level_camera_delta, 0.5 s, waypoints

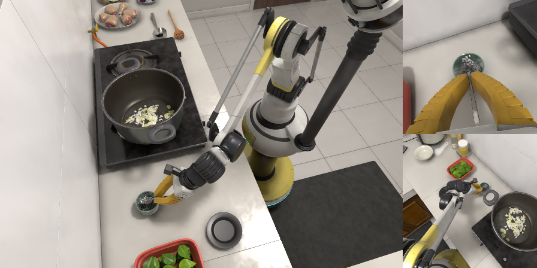R -152 875 344, -68 73 -8, -11 0 99, 3. Camera 1782, 0 82 58, 100 0 0

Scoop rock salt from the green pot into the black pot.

R512489501498500525497
